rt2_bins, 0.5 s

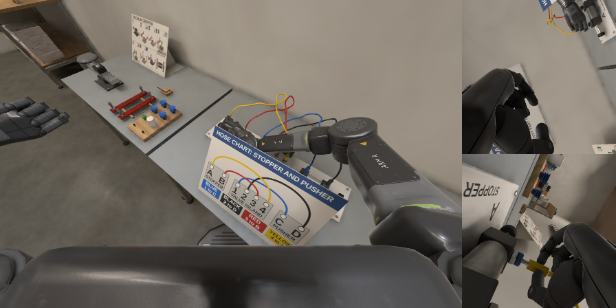R 616 4 98, 97 -5 -23, 6 100 4, 2, tips 17 35 106, 19 58 108, 7 45 63, -10 43 56, -22 42 51. L 373 450 368, 96 -2 -27, 0 100 -6, 16, tips 17 -26 106, 17 -69 108, 6 -44 74, -10 -40 66, -21 -39 60. Base. Head 0 56. Camera 67 2 639, 55 0 -84, 0 -100 0

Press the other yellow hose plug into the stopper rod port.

0 127 126 117 138 126 128 255 129 132 125 129 125 125 128 128 128 128 128 128 128 128 128 127 128 128 128 128 128 214 128 128 128 128 128 128 128 128 128 128 128 128 128 128 128 128 128 128 128 128
